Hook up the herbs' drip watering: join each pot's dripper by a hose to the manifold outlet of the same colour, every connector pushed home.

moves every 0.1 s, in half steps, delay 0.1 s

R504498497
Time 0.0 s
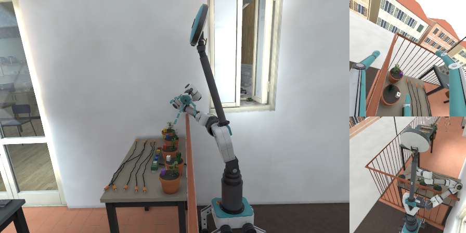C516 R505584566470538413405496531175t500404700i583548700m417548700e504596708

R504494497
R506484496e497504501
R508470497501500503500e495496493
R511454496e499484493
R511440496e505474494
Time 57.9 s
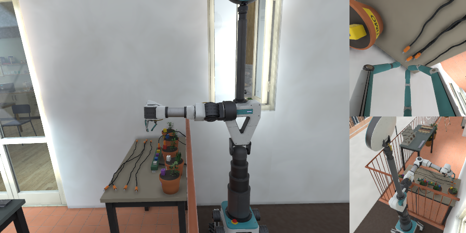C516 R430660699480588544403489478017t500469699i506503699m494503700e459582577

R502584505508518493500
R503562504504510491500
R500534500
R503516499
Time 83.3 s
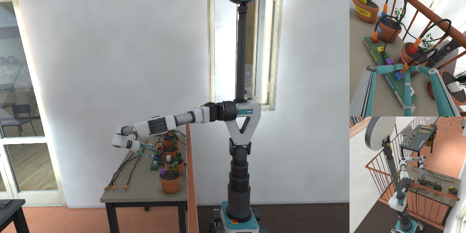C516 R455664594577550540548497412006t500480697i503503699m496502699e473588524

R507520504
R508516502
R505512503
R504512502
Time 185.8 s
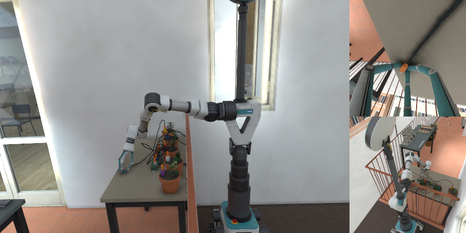C516 R398684568474586457580494440012t500473699i504502700m494502700e466560549

Rt500505500
Rt500507498i489494495m512494495
Rt500524492i469483483m532483482
R503496499t500539483i453473466m548473465
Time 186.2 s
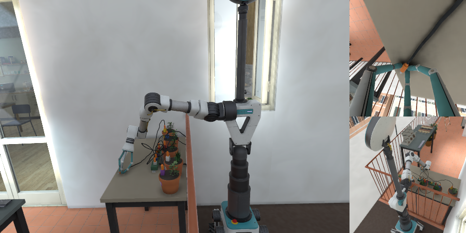C516 R398684568474586457580494440009t500477699i504501700m495502700e466560549

R504484502t500533486i458477471m543476471
R504468502t500528489i462479475m539478475
R504456502
R502454501t500527490
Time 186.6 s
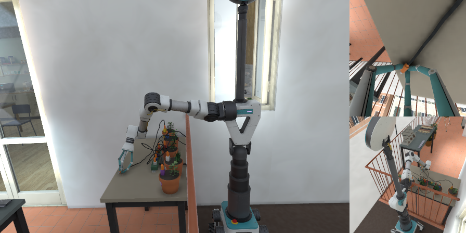C516 R398682568475586456580493440006t500480697i503502699m496502699e467558548

R502466501
R502478501
hold
hold
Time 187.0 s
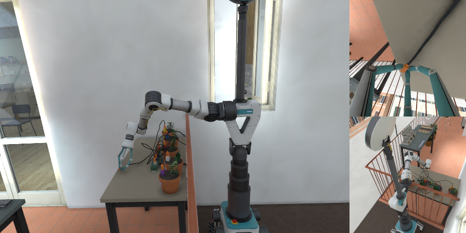C516 R398677568475586456580494440006t500480697i503502699m496502699e468557546

hold
hold
R504486506503502499500
R503472513506504496500
R502446523512506493500
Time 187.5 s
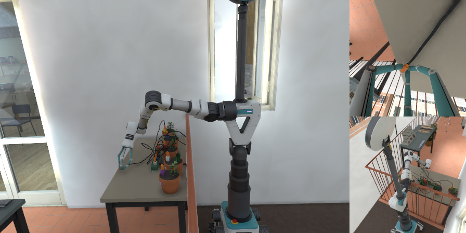C516 R398676568475587457580494440006t500480697i503502699m496502699e469556545

R503422535519510489500
R507400550523514485500
R509386563528516480500
R513384578529518477500
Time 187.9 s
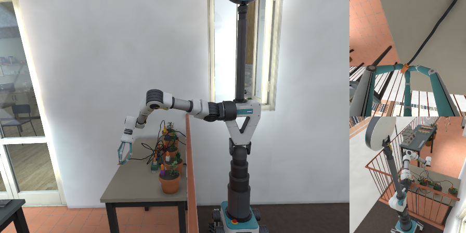C516 R399665574478592467576495435006t500480697i503502699m496502699e473552539

R518388587530520475500t500529489i460477473m541477473
R524398596529522472500t500528489i461477474m540477474
R531408604528522469500t500531488i458475471m543475471
R537422610528522465500t500530489i459476472m542476472
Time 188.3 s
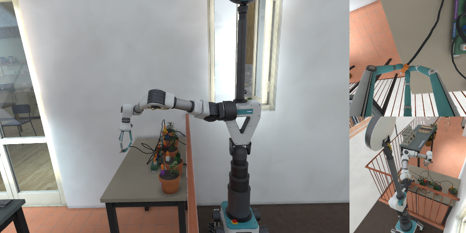C516 R402648589489598485568496426006t500480697i503502699m496502699e474553536

R540434613527522464500t500527490i462478475m539478475
R545450611526522461500
R550462607524520460500
R554478602525520459500
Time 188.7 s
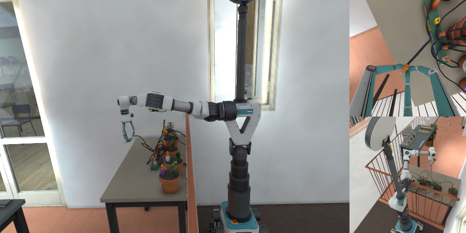C516 R409639607507600500558495418006t500480697i503502699m496502699e469559543

R560490596523520458500
R564502587523518458500
R569512578521518457500
R570524566519516456500
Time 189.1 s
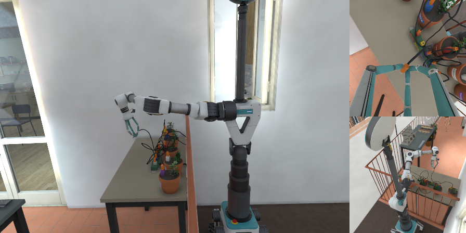C516 R420637623530595510547494412006t500480697i503502699m496502699e464566551

R574534554519516456500
R574544541519516456500
R574550527520514454500
R573554514520514454500
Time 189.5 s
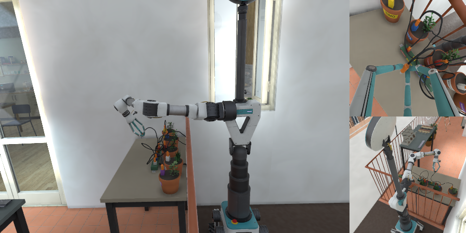C516 R432642632553583516537493407006t500480697i503502699m496502699e462573558

R570558503518512453500
R569562491518512455500
R567564482518512455500t500529489i460477473m541477473
R563562475516510459500t500533486i455474468m546474468
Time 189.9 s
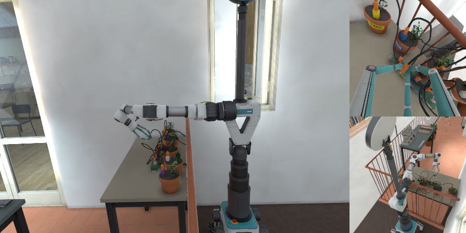C516 R445651632574565519529495404006t500480697i503502699m496502699e460578562

R558558473514508462500t500529489i460477473m541477473
R546546474511506472500t500533487i456474469m545474469
R537534480508504479500t500526491i462478476m539478476
R522518486m539478475
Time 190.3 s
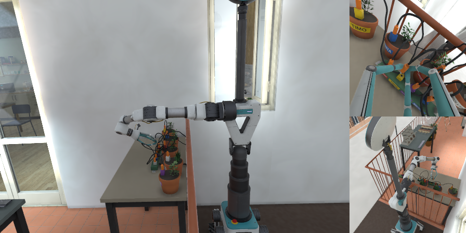C516 R454659628586547520524497403006t500480697i503502699m496502699e460582567

R514508494
hold
hold
hold
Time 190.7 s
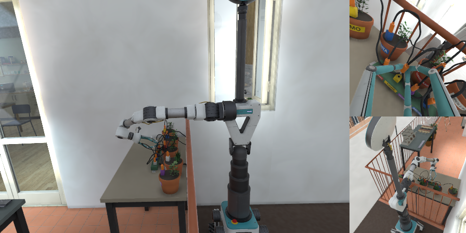C516 R456661627588544520523498403006t500480697i503502699m496502699e460582568

hold
hold
R504498500
R505498498
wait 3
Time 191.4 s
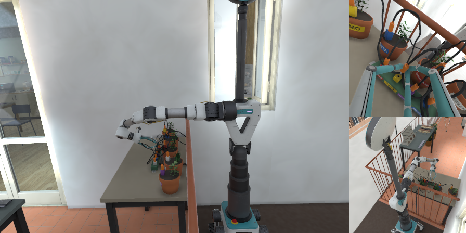C516 R456661627588544520523497403006t500480697i503502699m496502699e460582567

hold
R502514501497500496500
R500530500495498493500
R502536501
R506530501
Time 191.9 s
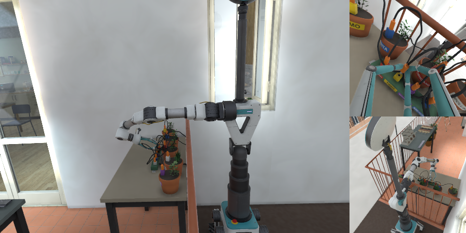C516 R456664627589542520524495403006t500480697i503502699m496502699e459585572

R509518500
R509512500
R507510499
R504512500
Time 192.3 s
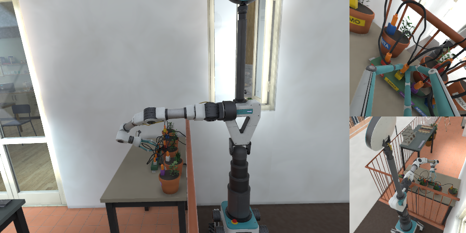C516 R456667627589542520524495403006t500480697i503502699m496502699e459586574

hold
R503506499500500500500t500529489i459477473m541476473
Rt500533486i455474468m545474468
R504502500t500537484i451472463m549471463
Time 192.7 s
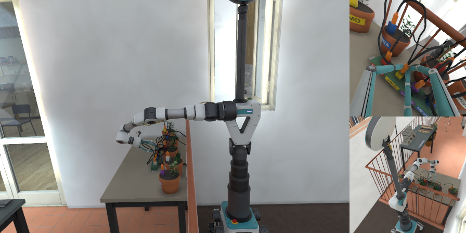C516 R456668627589541520524495403006t500480697i503502699m497502699e459587575

Rt500539483i449471461m551470461
hold
R504502500
R504508500
R504516500
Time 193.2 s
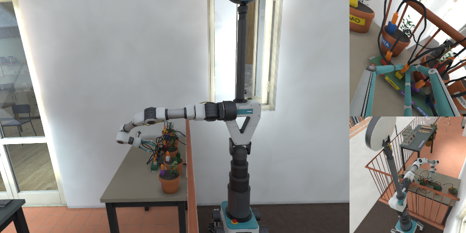C516 R456668627589541520524495403005t500481697i503502699m497502699e459587575

R506524501
R504524500
R504522500
R504518500
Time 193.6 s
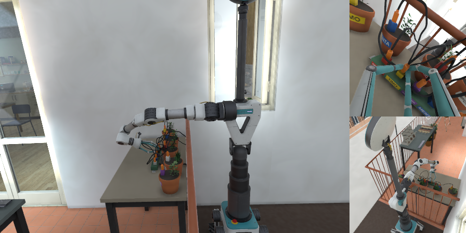C516 R456670627589541520524496403005t500481697i505502700m499502699e459589577

R503508499
R503496499
hold
R503496499
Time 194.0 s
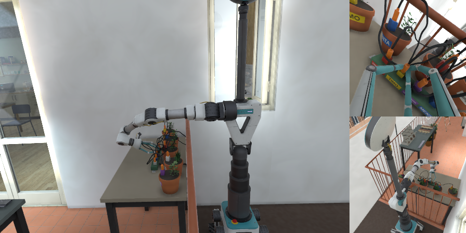C516 R456671627589541520524495403005t500481697i504502700m498503699e459588577

hold
hold
Rt500507496i475486486m522486487
Rt500483500i502501500m496501500
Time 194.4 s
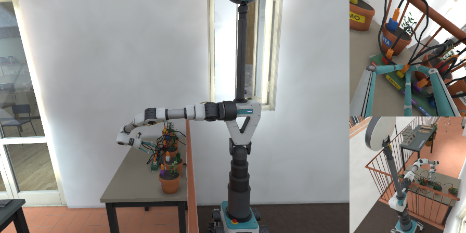C516 R456671627589541520524495403006t500480696i504502700m498502699e459588577

Rt500483500m497501500
Rt500480501
Rt500497501
Rt500506501i498499499m500499500
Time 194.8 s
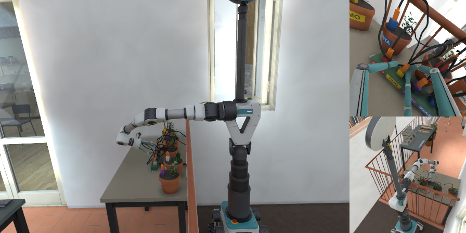C516 R456671627589541520524495403024t500460697i507504700m495504699e459588577

Rt500510501i497498498m500498500
Ri497497498m499497500
Ri497496498m500496500
Rm500496499
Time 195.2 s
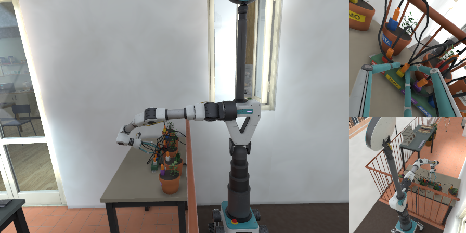C516 R456671627589541520524495403016t500470698i506503699m494503700e459588577

Ri497496499m501496499
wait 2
R502494501
R498488499
R488480497
R478470496501500503500
R462460504500500509500
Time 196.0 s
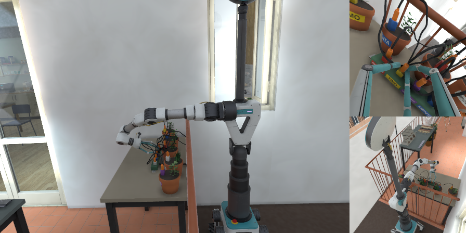C516 R455670626589542520524495403015t500470698i504502699m493501700e459588576

R452454512501500516500i502502500m501503500
R451452523500500522500i503503501
R465464521499498520500t500498501i501502501m501503500
R482478514
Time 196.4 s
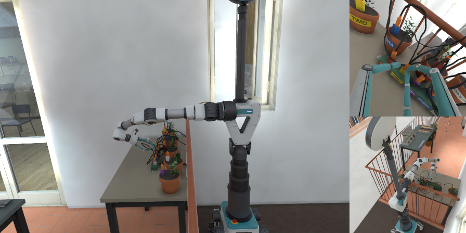C516 R447664628585549520524497403017t500470698i506504700m494503700e459586575

Rt500498501i499499500
R502496501501500503500t500499501
hold
hold
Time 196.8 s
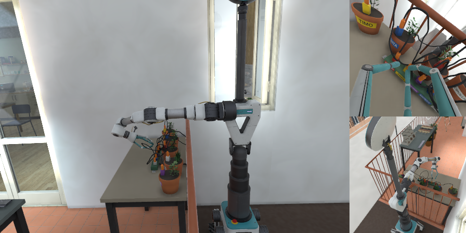C516 R445663629583552520525498403018t500467699i506503700m494503699e459586574

hold
R497490505500500504500
R492484512500500509500
R486478515501500512500
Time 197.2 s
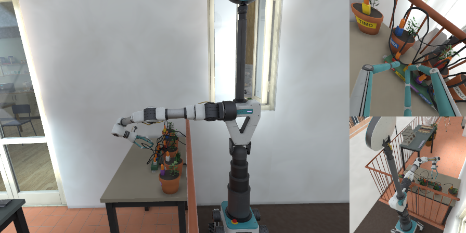C516 R444662630582553520525498403018t500467700i506503700m494503699e459585574

R486478515501500512500
R490482511500498509500
hold
hold
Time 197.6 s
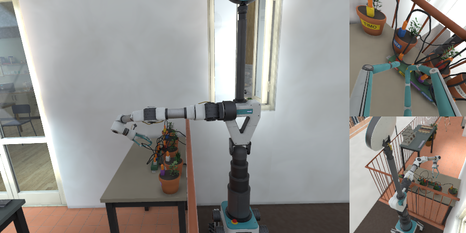C516 R441660632579558520525500403018t500467700i506503700m494503699e459584572

hold
hold
R501492503500500504500t500508500i516509500m484509500
R496484507501500507500t500502500i520512500m479512500
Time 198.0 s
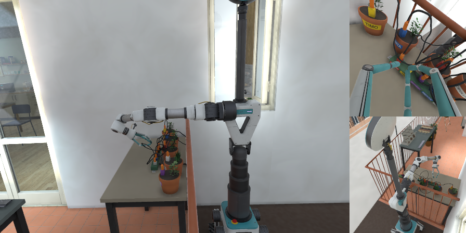C516 R441660632578559521525500403022t500469700i509505700m491505700e459584572

R486470515500502513500t500497500i520512500m480512500
R476456522501500521500i510506499m490506500
R466444528500500527500
R460434532502500532500
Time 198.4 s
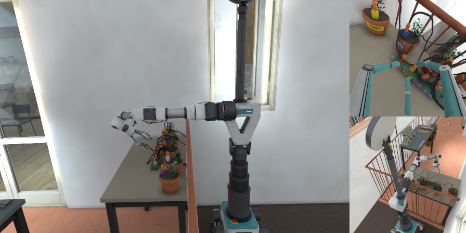C516 R437655635573566520525503403054t500466700i529516699m471516700e459583570

R455428533501500534500
R453428537501500534500
R456432534501500534500
R463438531501500530500
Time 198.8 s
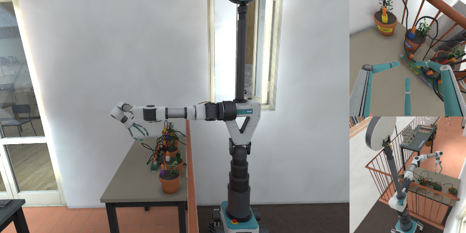C516 R428645641559578521523508403054t500466700i529517699m471517700e460581569

R472452524502500523500
R482466518501500516500
R490480511
hold
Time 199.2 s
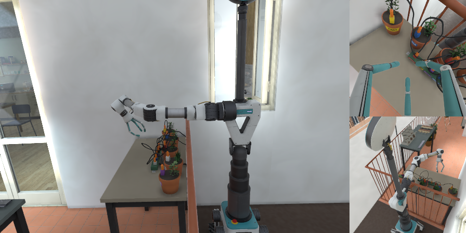C516 R423639644551584521522511403054t500466700i529517699m471517700e460581570

R501494503501498503500
R503496499
hold
hold
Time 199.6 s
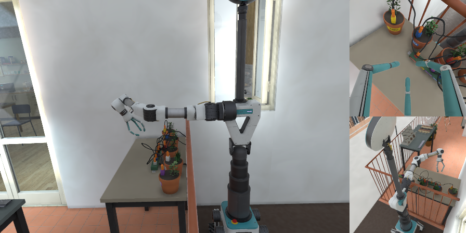C516 R423639644550584522523511403054t500466700i529517699m471517700e460581570

hold
hold
hold
hold
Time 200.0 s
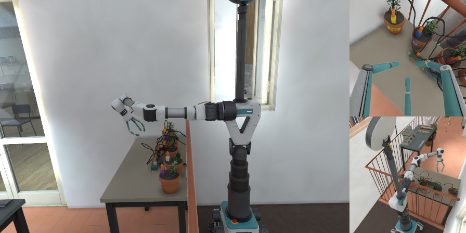C516 R423639644550584522523511403054t500466700i529517699m471517700e460581570

hold
hold
hold
hold
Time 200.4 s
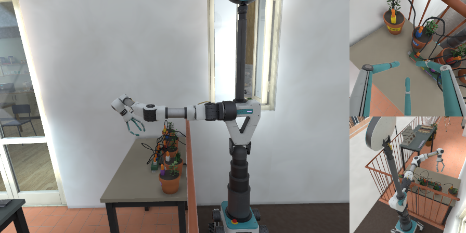C516 R423639644550584522523511403054t500466700i529517699m471517700e460581570

done
